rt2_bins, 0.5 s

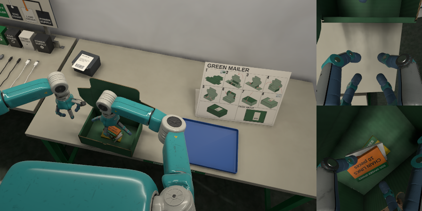R 448 8 929, -1 0 -100, -96 28 1, 56, tips 0 -35 123, 96 0 109, 0 35 123, -95 0 109. L 486 206 973, 0 0 -100, -83 -56 0, 43, tips 0 28 123, 28 0 123, 0 -29 124, -28 0 123. Base. Camera -133 -191 1983, 57 -1 -82, 7 -100 6

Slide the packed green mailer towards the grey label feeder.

0 118 122 137 129 126 201 140 128 128 128 128 128 128 128 128 128 128 128 128 128 128 128 128 128 128 168 128 128 128 128 128 128 128 128 128 128 128 128 128 128 128
